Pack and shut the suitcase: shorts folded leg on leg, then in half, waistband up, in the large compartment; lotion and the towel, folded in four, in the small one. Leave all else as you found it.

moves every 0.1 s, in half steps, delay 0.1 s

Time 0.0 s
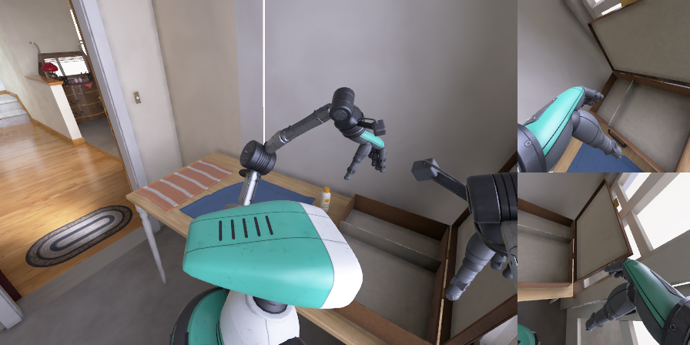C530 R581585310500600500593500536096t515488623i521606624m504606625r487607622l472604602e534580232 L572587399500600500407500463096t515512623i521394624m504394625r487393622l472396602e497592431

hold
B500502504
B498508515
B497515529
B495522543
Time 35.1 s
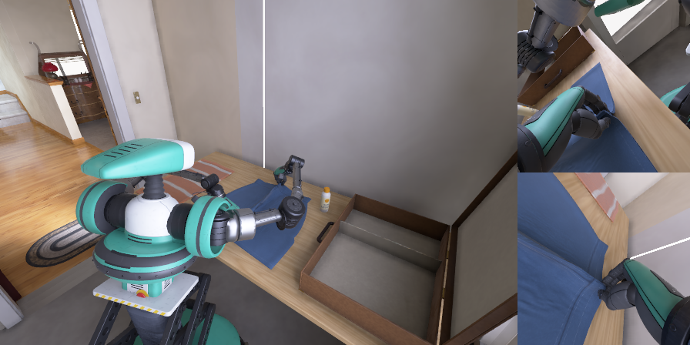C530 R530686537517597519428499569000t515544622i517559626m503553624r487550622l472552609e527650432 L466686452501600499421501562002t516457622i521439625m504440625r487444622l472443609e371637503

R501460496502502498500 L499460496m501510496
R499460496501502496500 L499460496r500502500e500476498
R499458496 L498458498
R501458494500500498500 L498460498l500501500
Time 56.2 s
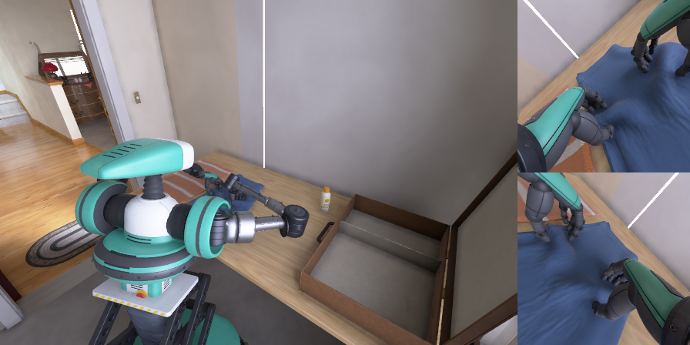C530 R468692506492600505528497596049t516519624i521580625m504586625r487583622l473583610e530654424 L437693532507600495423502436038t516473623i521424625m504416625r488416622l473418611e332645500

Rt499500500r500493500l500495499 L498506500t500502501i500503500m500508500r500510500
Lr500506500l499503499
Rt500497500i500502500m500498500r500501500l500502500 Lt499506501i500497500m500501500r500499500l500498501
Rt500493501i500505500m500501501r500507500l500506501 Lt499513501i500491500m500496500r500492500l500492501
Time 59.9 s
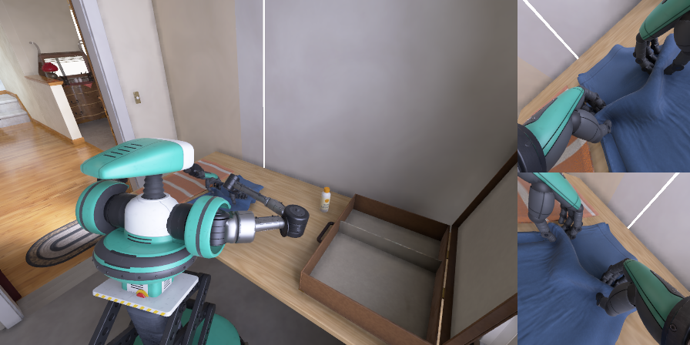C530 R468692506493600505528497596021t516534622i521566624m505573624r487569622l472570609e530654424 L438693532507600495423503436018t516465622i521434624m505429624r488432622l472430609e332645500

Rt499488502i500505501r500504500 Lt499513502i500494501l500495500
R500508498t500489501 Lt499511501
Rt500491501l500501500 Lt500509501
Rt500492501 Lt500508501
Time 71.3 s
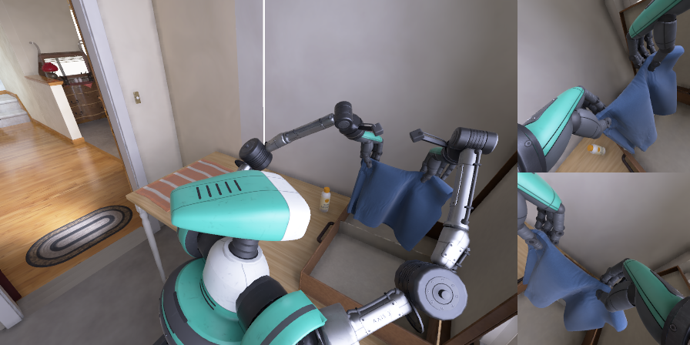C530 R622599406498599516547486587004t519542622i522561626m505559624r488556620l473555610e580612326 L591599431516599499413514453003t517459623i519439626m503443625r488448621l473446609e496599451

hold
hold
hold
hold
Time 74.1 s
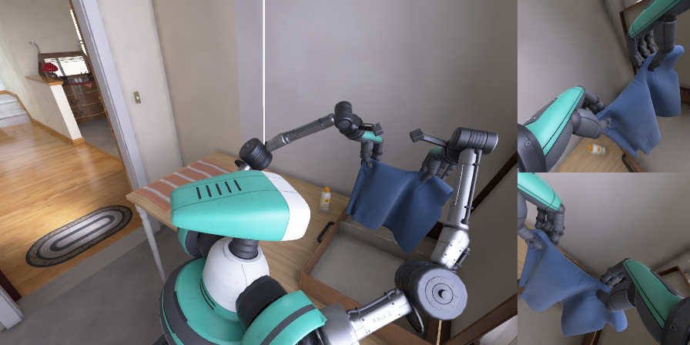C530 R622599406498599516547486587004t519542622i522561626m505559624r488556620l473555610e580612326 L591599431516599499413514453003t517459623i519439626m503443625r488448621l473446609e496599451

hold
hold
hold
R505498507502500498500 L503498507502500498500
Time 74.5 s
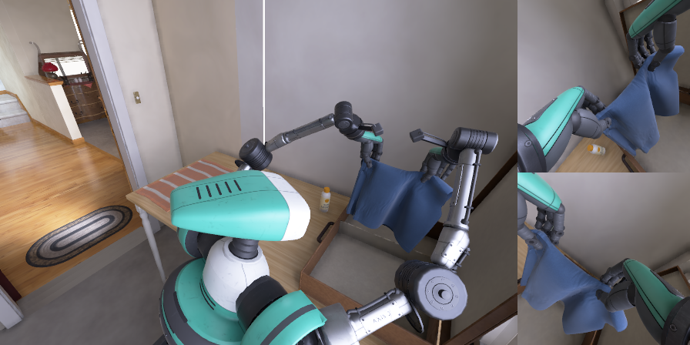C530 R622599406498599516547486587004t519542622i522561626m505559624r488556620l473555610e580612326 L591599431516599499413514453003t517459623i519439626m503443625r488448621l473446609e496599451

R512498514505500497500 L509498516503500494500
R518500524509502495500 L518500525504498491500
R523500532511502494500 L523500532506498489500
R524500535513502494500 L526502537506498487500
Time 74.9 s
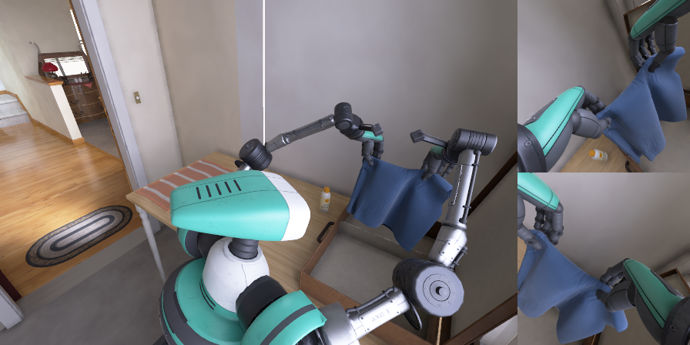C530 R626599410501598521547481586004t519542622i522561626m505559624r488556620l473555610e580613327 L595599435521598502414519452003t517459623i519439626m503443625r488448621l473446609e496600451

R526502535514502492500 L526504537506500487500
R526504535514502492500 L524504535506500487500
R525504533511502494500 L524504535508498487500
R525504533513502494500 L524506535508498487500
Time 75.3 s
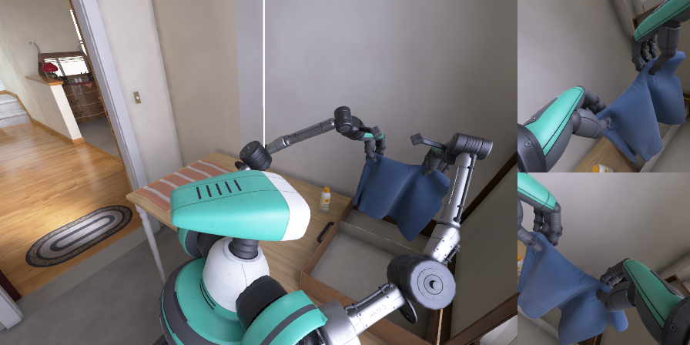C530 R632600418506595530547471583004t519542622i522561626m505559624r488556620l473555610e579614331 L601600444530595507417529453003t517459623i519439626m503443625r488448621l473446609e496603454

R525508533514502492500 L523508532506498487500
R523516530514502492500t501527486 L521516530506498487500e491514515
R520524526512502492500 L519524528506498487500e489512516
R517530521509500494500 L516530523506500489500
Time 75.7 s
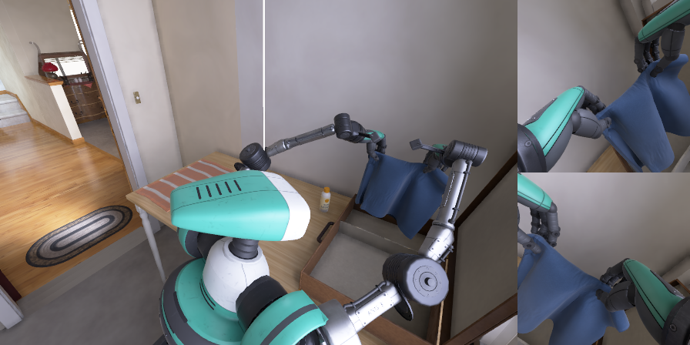C530 R637603426511592538546461580003t519542622i522562626m505559624r488556620l473555610e579616335 L606603451538592512420539454003t517459623i519439626m503443625r488448621l473446609e495606456

R513536517509500495500 L511536516503500492500
R510542512507502497500 L506540511503500494500
R505542507504502499500 L505542507
R500542502 L501544504500498498500
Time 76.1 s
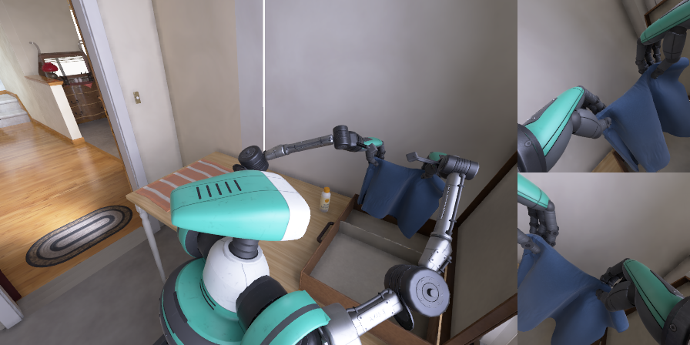C530 R640611429514589543546456577003t519542622i522562626m505559625r488556620l473555610e581624333 L609611455543589515422545455003t517459623i519439626m503443625r488448621l473446609e493610460

R498542498e510530475 L498544500
R498544498498500500500 L496542497498500502500
R497540495496498501500 L495540495497502504500
R497532495 L497532495497502504500
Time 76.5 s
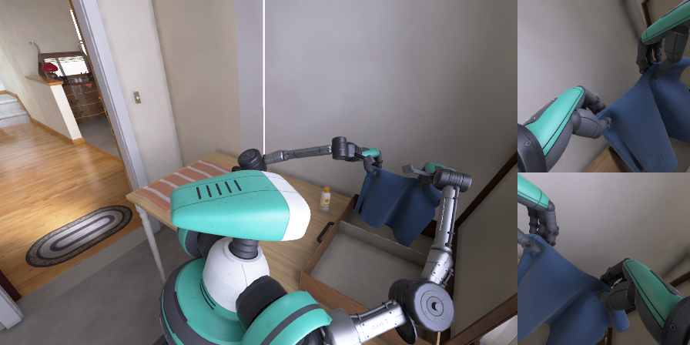C530 R640621429514589543545456578003t519542622i522562626m505559625r488556620l473555610e584631329 L609621455543589514423544455003t517459623i519439626m503443625r488448621l473446609e492615463

R497518495498500502500 L496518497499500504500
L496506499
hold
R498498500 L498498500
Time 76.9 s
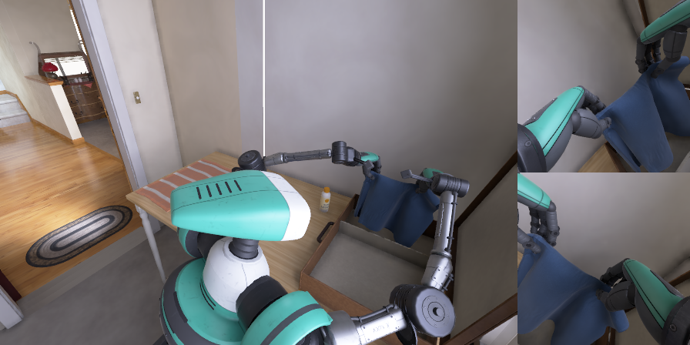C530 R640625429512590541546458578003t519542622i522562626m505559625r488556620l473555610e584634328 L609625454541590513421542455003t517459623i519439626m503443625r488448621l473446609e492616464

hold
hold
hold
R498494498
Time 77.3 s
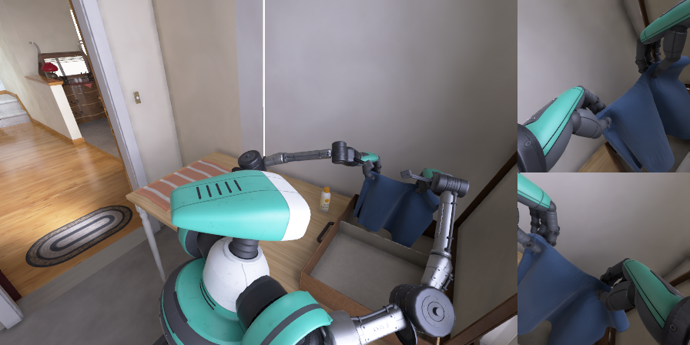C530 R640625429512590541546458578003t519542622i522562626m505559625r488556620l473555610e584634328 L609625454541590513421542455003t517459623i519439626m503443625r488448621l473446609e492617464

L496494497
hold
hold
hold
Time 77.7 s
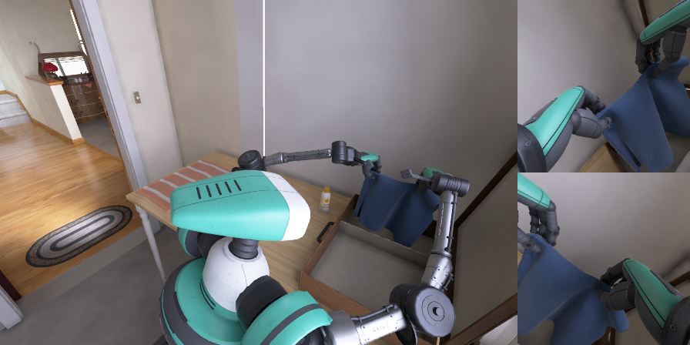C530 R640625429512590541545458578003t519542622i522562626m505559625r488556620l473555610e584633328 L609625454541590513421542455003t517459623i519439626m503443625r488448621l473446609e492616464

hold
hold
hold
hold
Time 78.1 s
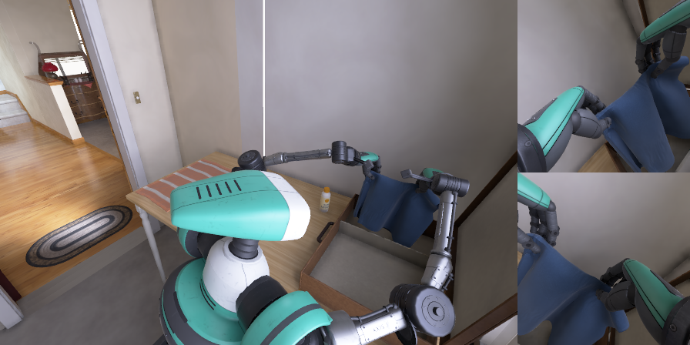C530 R640625429512590541546458579003t519542622i522562626m505559625r488556620l473555610e584633328 L609625454541590513421542455003t517459623i519439626m503443625r488448621l473446609e492616464

hold
hold
hold
hold
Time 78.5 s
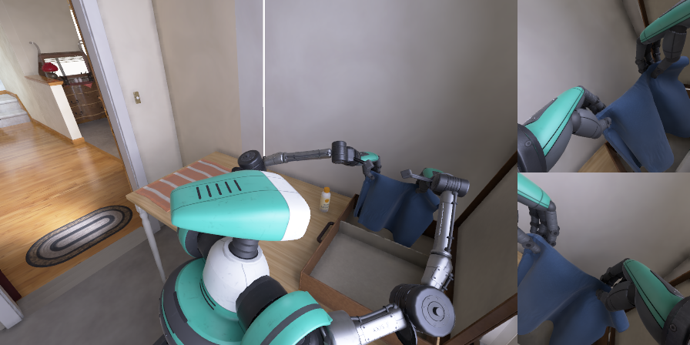C530 R640625429512590541546458579003t519542622i522562626m505559625r488556620l473555610e584633328 L609625454541590513421542455003t517459623i519439626m503443625r488448621l473446609e492616464

hold
hold
hold
hold
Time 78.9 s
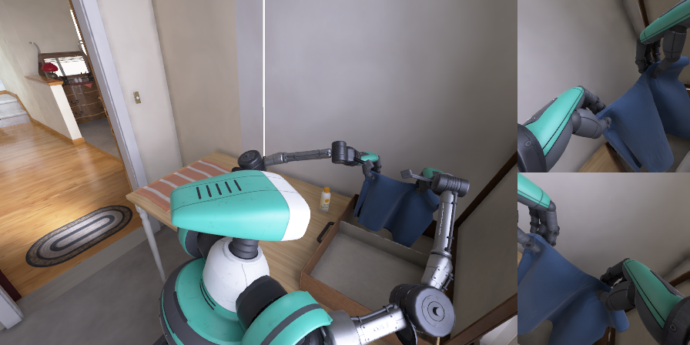C530 R640625429512590541546458579003t519542622i522562626m505559625r488556620l473555610e584633328 L609625454541590513421542455003t517459623i519439626m503443625r488448621l473446609e492616464

hold
hold
hold
hold
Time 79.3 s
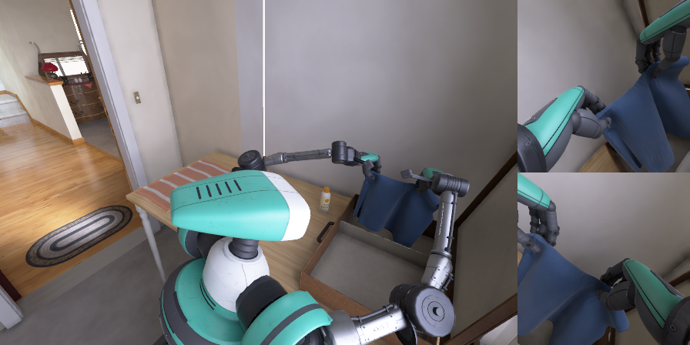C530 R640625429512590541546458578003t519542622i522562626m505559625r488556620l473555610e584633328 L609625454541590513421542455003t517459623i519439626m503443625r488448621l473446609e492616464

hold
hold
hold
hold
hold
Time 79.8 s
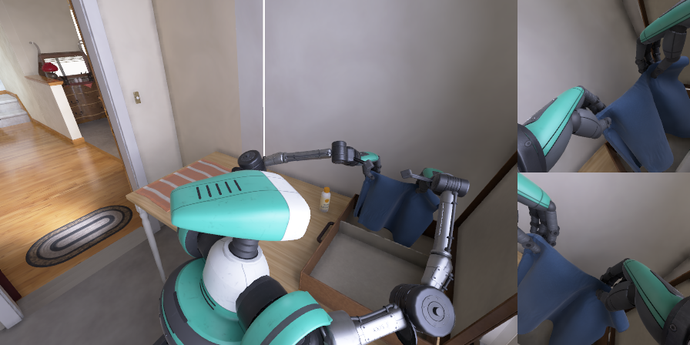C530 R640625429512590541546458578003t519542622i522562626m505559625r488556620l473555610e584633328 L609625454541590513421542455003t517459623i519439626m503443625r488448621l473446609e492616464

R493502493 L495504495
R488510486498500502500 L488510486498500502500
R484516477496500501500 L483518479e489498506
R481520472496500501500 L478520474497500504500
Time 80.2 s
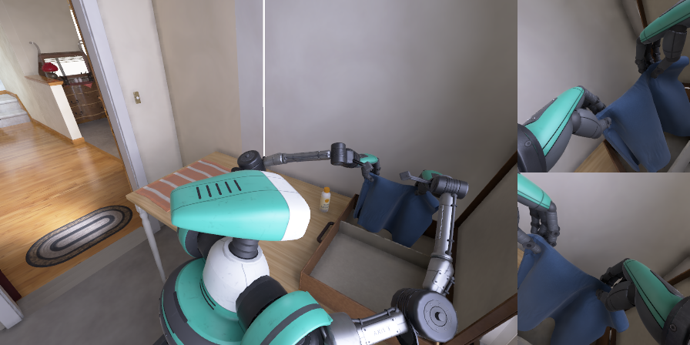C530 R638627427512591540546459579003t519542622i522562626m505559625r488556620l473555610e585635326 L607627452540591512421541454003t517459623i519439626m503443625r488448621l473446609e492617464

R479524470496500501500 L477524470
R479524470497500504500 L477524470499500504500
R479524470497500504500 L477526471499500506500
R479524470496500501500 L477524471497500506500
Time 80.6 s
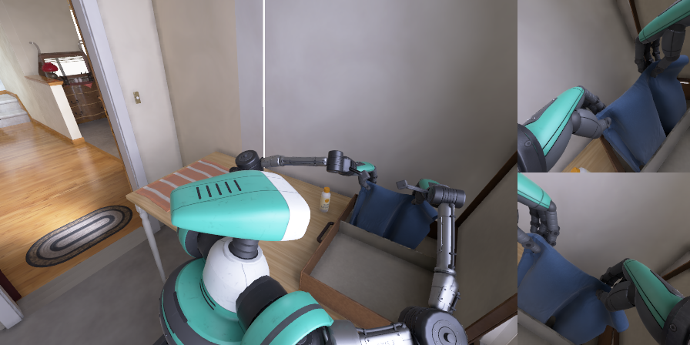C530 R633632421511592538546462580003t519542622i522562626m505559625r488556620l473555610e586640318 L603632446538592512420539454003t517459623i519439626m503443625r488448621l473446609e489617465

R479524470496500501500 L477524470497500504500
R479524470495500503500 L477524471497500504500
R477524470495498503500 L479524472497500504500
R479524470 L479524472499500504500
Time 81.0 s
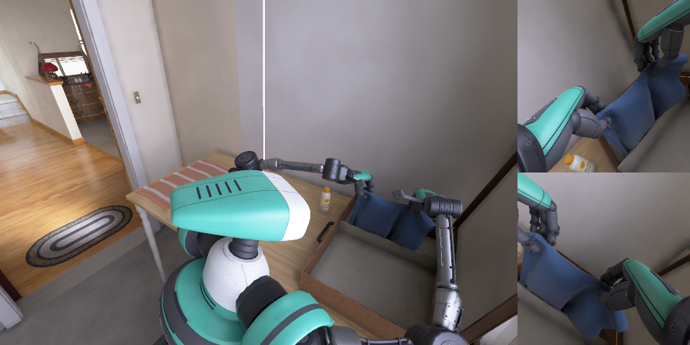C530 R629638414509593535547465581003t519542622i522562626m505559625r488556620l473555610e586644310 L598638440535593509419535453003t517459623i519439626m503443625r488448621l473446609e488619467

R479524468498500502500e497508461 L477524470499502506500e496498501
R479524468495500503500 L477524470e496498501
R479524470495500503500i497477491 L477524470497500504500e495502503
R479526470495500503500 L479526472497500506500
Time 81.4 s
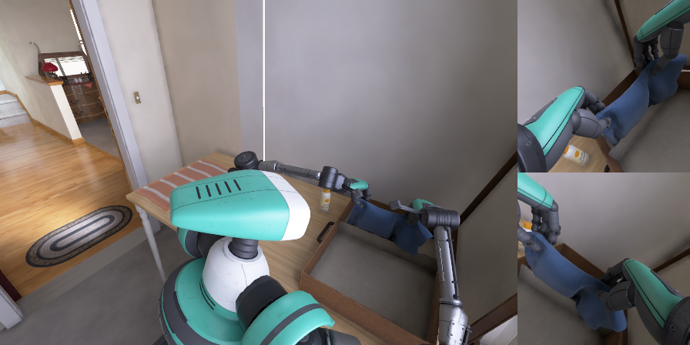C530 R624644408508594533547467582003t519542622i522562626m505559625r488556620l473555610e585646302 L593644433533594508418533454003t517459623i519439626m503443625r488448621l473446609e488619467

R481526470496500501500 L479526472
R481524468496500501500t502527486 L477526470499500504500
R481524468i502477491 L477524470499500504500
R481524468498500502500 L477524471497500504500
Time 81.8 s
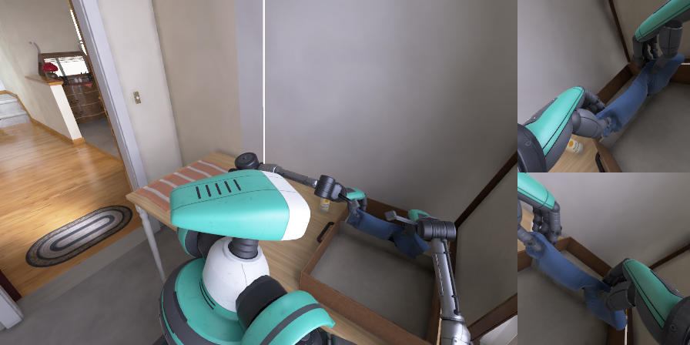C530 R619649401507595531547470583003t517542622i517561626m505559624r488555620l473555610e583649295 L589650427530595507417530453003t517459623i519439626m503443625r488448621l473446609e488621467

R481526470495500503500m500492497 L479528472497500504500
R481528470 L479528472499500504500
R483528469 L479528472e504500499
R483528469498500502500t502528486m500491496 L479528472500500502500
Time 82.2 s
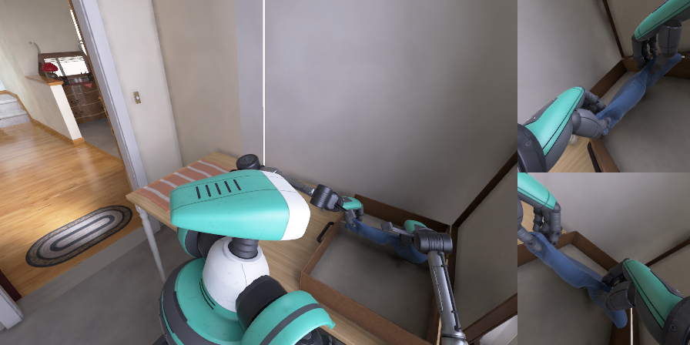C530 R615656395505596529547472584003t518542622i518561626m504558625r488555620l473555610e581650287 L584656420528596506416528453003t517459623i519439626m503443625r488448621l473446609e489622467

R481526470 L479526472497500504500
R481524470498500502500 L476526473
R483528471t502528485i501476490l500499500 L476528473
R483530471496502501500 L479530472500500502500
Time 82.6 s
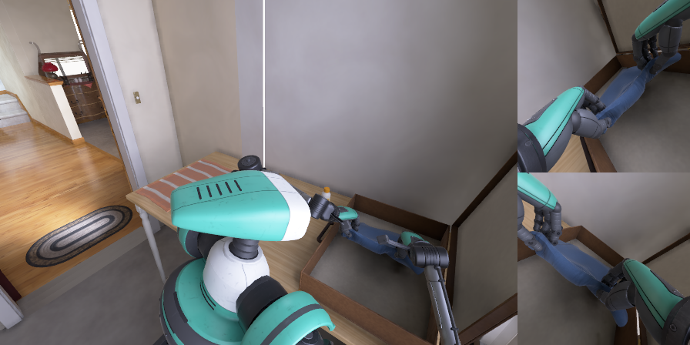C530 R610662389504596528547474584003t517542623i518562626m504558625r488555620l473555610e578652279 L580662415527596505416526453003t517459623i519439626m503443625r488448621l473446609e490623467

R485530471 L479532472499500504500
R485530471 L480530474
R485530471i504476491 L480530476500500502500e509504495
R484528473498500500500 L480530476
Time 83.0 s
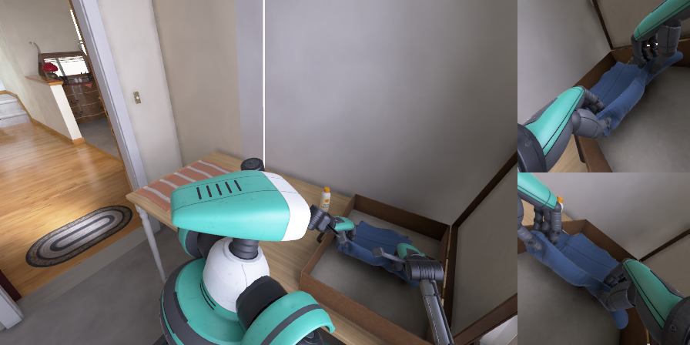C530 R606669383504596526547475585003t517542623i515561626m504558625r488555620l473554610e573651271 L576669409526596504415525453003t517459623i519439626m503443625r488448621l473446609e493626466

R489520480 L483522481500500502500
R496514487 L490516490
R501506492 L494508497
R503502496
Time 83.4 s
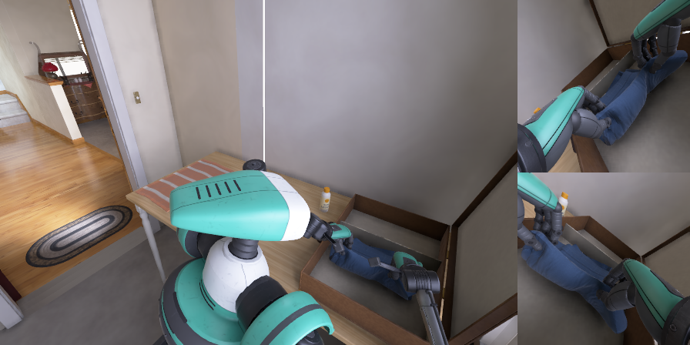C530 R603673380504597526547476585002t517542623i516561626m504558625r488555620l473554610e570649266 L573673405525597504415524453003t517459623i519439626m503443625r488448621l473446609e495627465

hold
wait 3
R501502494 L494502497
R498506489 L492506490500500502500
R493510483498500502500 L488512486
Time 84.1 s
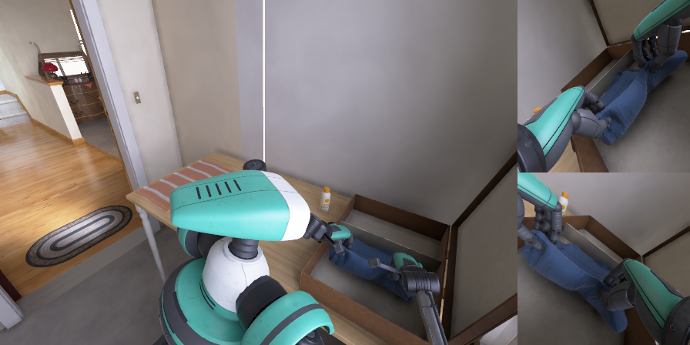C530 R603674379503597525547476585002t517542623i516561626m504558625r488555620l473554610e569649265 L573673405525597504415524453003t517459623i519439626m503443625r488448621l473446609e495627464

R490514478 L485516483500500502500
R490516478498502502500 L483518481499500504500
R488516478496502501500 L483516481499500504500
R488516478 L483518481499500504500
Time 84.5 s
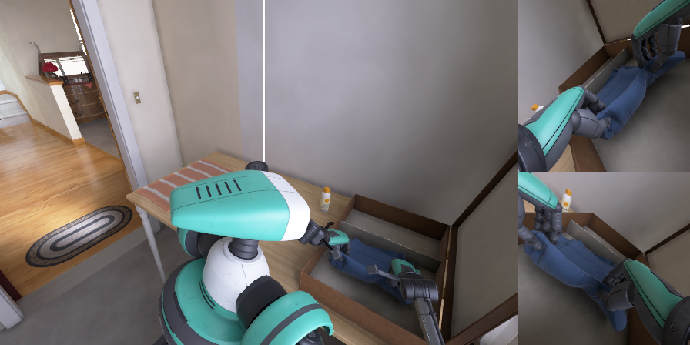C530 R600677375502597524547477585003t517542623i516561626m504558625r488555620l473554610e566647261 L570677401524597503415522453003t517459623i519439626m503443625r488448621l473446609e497629463

R490516478498500502500 L483518481497500504500e512504490
R490518478496500501500 L483518481497500504500e509502494
R490518478496500501500 L483518481499500504500
R490518478496500501500 L483520481499500506500
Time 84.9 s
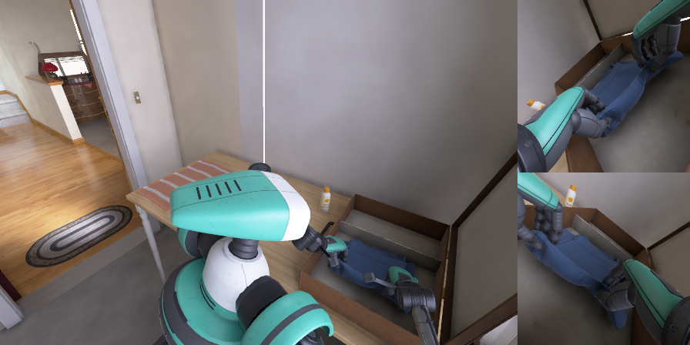C530 R597681371501598522547480586003t517542623i516561626m504558625r488555620l473554610e563644258 L567681397522598502414520453003t517459623i519439626m503443625r488448621l473446609e500630462

R490518478496502501500 L483520481497500506500
R490518478493502503500 L483520481497500506500
R492518478493500503500 L485520481497500506500
R495516483496500501500 L488516488499500506500
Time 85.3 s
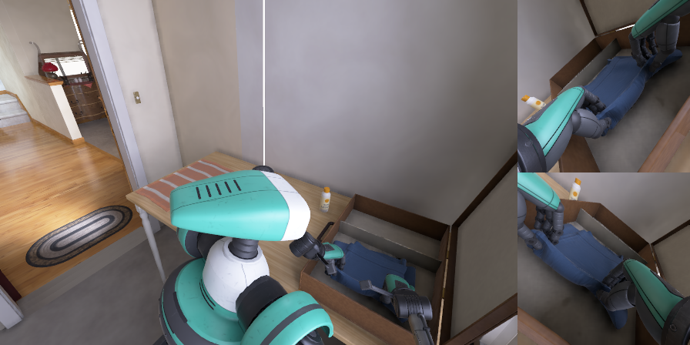C530 R594685367500598519547484587003t517542623i516561626m504558625r488555620l473554610e560641255 L563685392519598500414517452003t517459623i519439626m503443625r488448621l473446609e502632460

R500510490t502529485 L493510493
R503504494 L496506497
L496502499500500502500
Rm501491496
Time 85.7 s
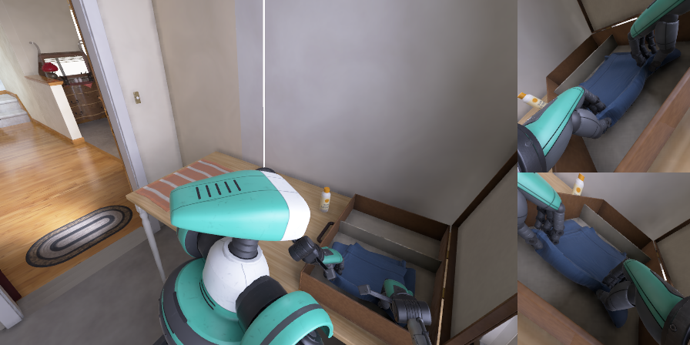C530 R592687365499598517547485587003t517542623i516561626m504558625r488555620l473554610e558639253 L562687390517599500413515452003t517459623i519439626m503443625r488448621l473446609e504633458

R505500497498502500500
hold
hold
Rt502527486i504478491r500499500 Lt502473487i501521492m502508497r500503499
Rt500519491i504482494m500493497 Lt501479491i501518494m501507498r500502499
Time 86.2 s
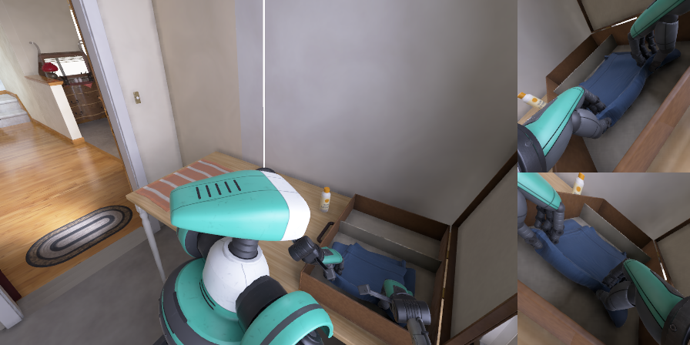C530 R592687365499599517547486587003t517542623i516561626m504558625r488555620l473554610e558639253 L562687390516599499413514452003t517459623i519439626m503443625r488448621l473446609e504633458

R504500499t499517493i502483495m500494498r500500501 L500502502t500482492i500516494m501506497
Rt497512496i500487496m500496499r500501500l500501500 L500502500t498487495i498512496m500504498r500500499l500499500
Rt496502499i500494497m500499499r500503500l500505500 Lt497497499i499506498m500501499r500496500l500495500
Rt496495501i501499499m500501500r500504500l499507500 L498500500t496504501i499502499m500499500r500493500l500495500
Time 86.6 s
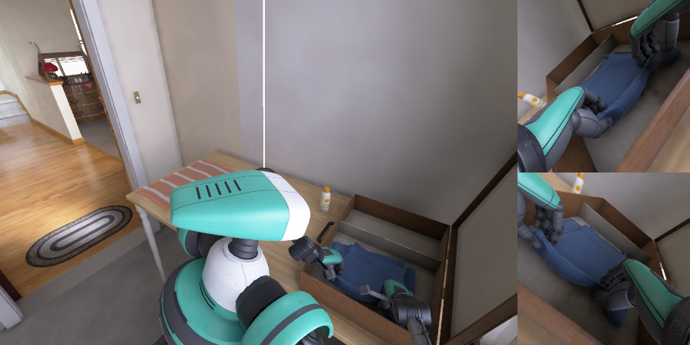C530 R592687364499599517547486587004t519540624i520560627m504558625r488556621l473554610e559639253 L562688390516599499413514452004t519460623i522440626m504442625r487448621l473446609e504633459

Rt496495500m500501500l500506500 Lt496505501i499501499m500499500r500494500l500494500
Rt496496500 Lt497504500m500499500
Rt497497500i500501499m500502500r500502500l500503500 Lt498503500m500498500r500497500l500497500
Rt498495500i500503499m500504500r500503500l500504500 Lt498504499i500498499m500497500r500496500l500496500
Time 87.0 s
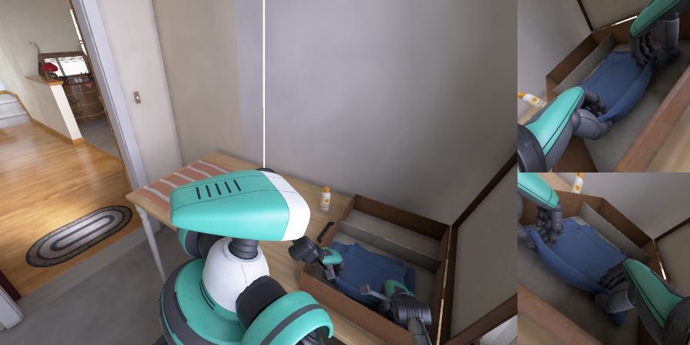C530 R593687364499599517548486587011t516534624i521559626m504559625r488560621l473561609e559639253 L562688390516599500413514452011t515466625i521440626m504441625r487441621l473439609e504633459

Ri500503500m500503500 L500498498t499504499
Rt500498500
Rt501499500i500503501m500503500r500503500l500503500 Lt501502500i500496501m500497500r500497500l500497500
R498498498t501499500i500503500m500503500r500504500l500503500 L498498500m500496500r500497500l500497500
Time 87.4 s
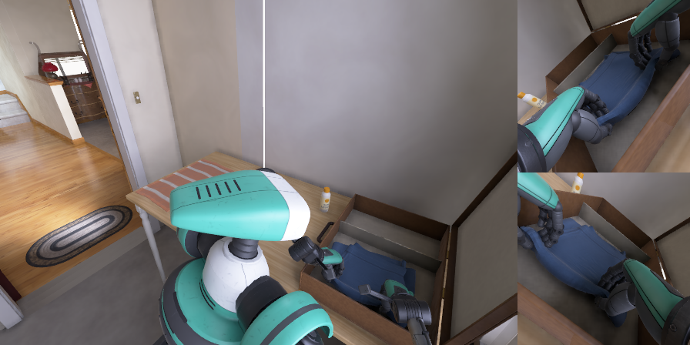C530 R593687364499599517548486587019t514529625i521562625m504562625r488563621l472565610e559639253 L562688390516599500413514452018t514471624i521438625m504438625r487437621l473435609e504633458

Rr500503500 Lt501502501i500496501m500496500r500496500l500496500
Rt500496500i500505500m500505500r500505500l500505500 L498498500t500504500i500496500m500495500r500496500l500495500
R498498500t500498500i500502500m500502500r500502500l500502500 L498498498t500502500i500498500m500498500r500498500l500498500
R498496498t500494500i500506500m500506500r500506500l500506500 L497496495t500505500i500495500m500495500r500495500l500495500
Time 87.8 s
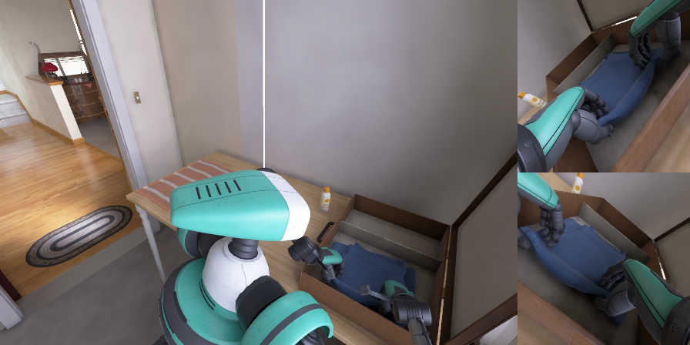C530 R593687364499599517548486587024t515527625i521566626m504566625r488567621l472569610e558639253 L561687390516599499413514452025t515474624i521433626m504433625r487432621l473430609e504633458

R497490495t500498500i500501500m500501500r500501500l500501500 L493490493t500502500i500498500m500498500r500498500l500498500
R490470488t500494500i500506500m500506500r500506500l500506500 L488472486t500506500i500494500m500494500r500494500l500494500e505482495
R485452483t500499500i500501500m500501500r500501500l500501500 L485454481t500502500i500498500m500498500r500499500l500499500e508474489
R490448488t501494500i500506500m500506500r500506500l500506500 L488450486t500506500i500494500m500494500r500494500l500494500e503474494
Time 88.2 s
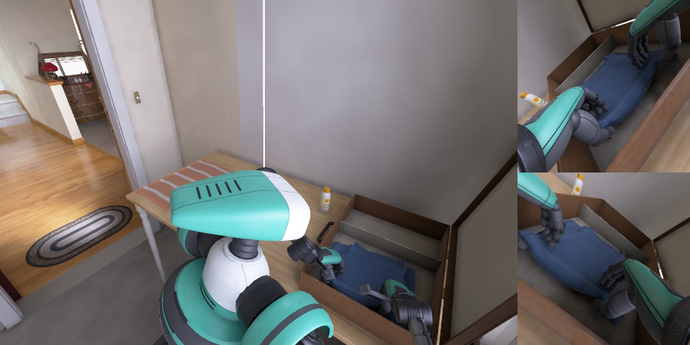C530 R592684363499599517548486587033t514523625i521571626m504571625r487571621l472573610e557637252 L560685388516599499413514452034t515478624i521429626m504429625r487428621l472426610e505632458

R498454500500498502500t501498500i500501500m500501500r500501500l500501500 L494454497t500502500i500498500m500499500r500498500l500498500
R505452509t500493500i500506500m500506500r500506500l500506500 L501452506t500507500i500494500m500494500r500493500l500493500
R506448513t500499500i500501500m500501500r500501500l500501499 L502448513t500502500i500499500m500499500r500499500l500499500
R507442516t500494500i500506500m500506500r500506500l500506499 L501440516500502500500t500506500i500494500m500494500r500494500l500494499
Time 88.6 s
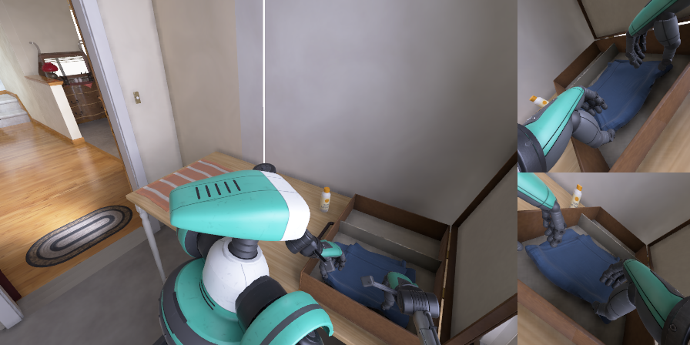C530 R591674362498599516547486587042t515518625i521575626m504575626r487576621l472578610e556635252 L559674387516599499413514452044t515483624i521424626m504424626r487423621l472421610e504627457

R507440519t500499500i500502500m500501500r500501500l500501500 L500438520t500501500i500498500m500498500r500499500l500499499e475472516
R509442528498500500500t500494500i500507500m500506500r500506500l501505500 L499442528t500506500i500493500m500493500r500493500l500494500
R510446534t500498500i500501500m500501500r500501500l500501500e553528556 L498446536500500502500t500502500i500499500m500498500r500498500l500499500
R509450538498500500500t500493500i500506500m500506500r500506500l500506500e551520558 L495450542t501507500i500494500m500494500r500494500l500494500
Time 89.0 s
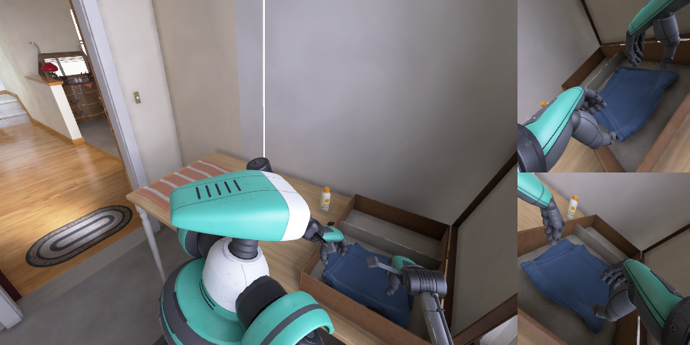C530 R593661366498599516547487587051t515514625i521580626m504580626r487580621l472582609e564641258 L559661391516599499413514453053t514487624i521419626m504419626r487418621l472416609e499622460

R509450540t500498500i500501500m500502500r500502500l500502500 L494452546502500502500t501502500i500498500m500498500r500498500l500498500
R509452540498500500500t500494500i500506500m500507500r500507500l500505500 L494452546502500502500t500505500i500495500m500495500r500495500l500495499
R509454540t500498500i500502500m500503500r500503500l500502500 L494452546i500498500m500498500r500498500l500498500
R509454540498500500500t500495500i500505500m500505500r500505500l501502500 L494454548500500502500t500504500i500496500m500496500r500496500l500497499
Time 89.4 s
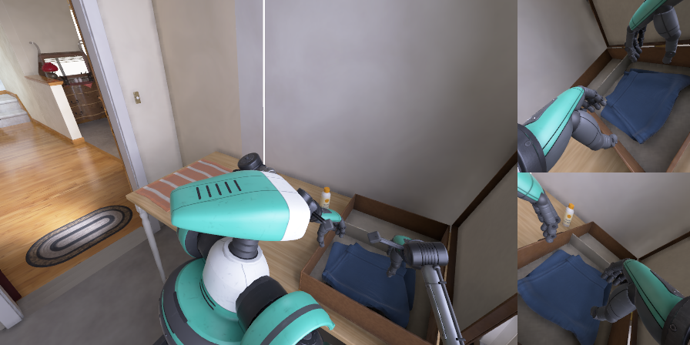C530 R595650375498599515547488587061t515509625i521585626m504585626r487586621l472588609e575645272 L558650401514599499413512453063t515492624i521414626m504414626r487413622l472411609e491620465

R509454540l500502499 L494454548t500503500
R509454542498500498500t500496500i500504500m500503500r500503500l500504499 L494454548502500502500t500503500i500497500m500497500r500497500l500497499
R509454542496500497500t500497500i500503500m500503500r500503500l500504498 L494454548502500502500t500503500i500497500m501497500r500497500l500496498e466486510
R509454540 L494454548
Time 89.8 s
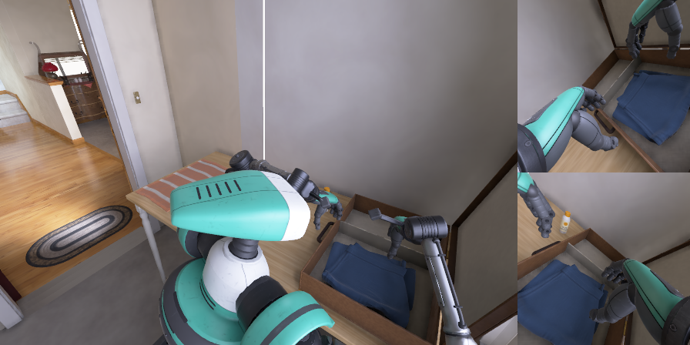C530 R597641384499599513547489588071t515504625i521590626m504590626r487590621l472592608e582643286 L556641411513599499412511453071t515496624i521410626m503410626r487409622l473410609e483619469

R509454540498500500500t500498500i500502500m500502500r500502500l500502499 L494456548500500502500t500502500m500498500r500498500l500497499
R509456540498500500500 L494456548
R507458540t500498500m500501500r500501500l499505498 L494456546502500502500i500499500
R507466530 L494466533t500501500
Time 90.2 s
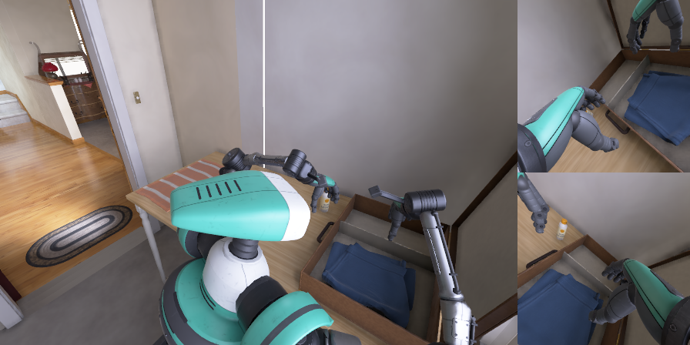C530 R599631393499599511547491588076t515501625i521593626m504592626r487593621l473591609e585638300 L555631422511599499412510453076t515499624i521408626m504407626r487407622l473407608e476617471

R505478517 L497478520
R501490506500500500500l499503499 L498490510
hold
hold
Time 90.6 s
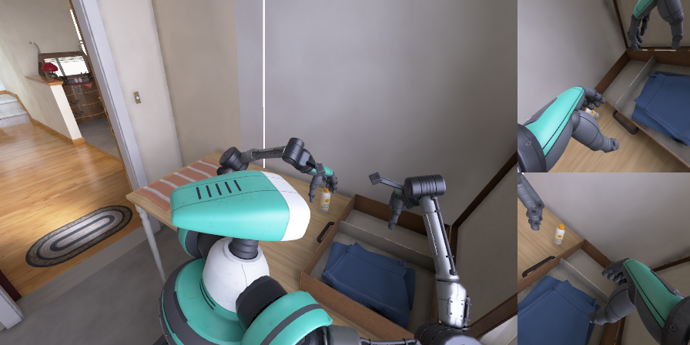C530 R600626397499599510547492588078t515500625i522593626m504593626r487594622l473593608e586634306 L554626427510599500412509453077t515500624i521407626m504407626r487407622l473406607e474616472

hold
R500498500
hold
L500500498
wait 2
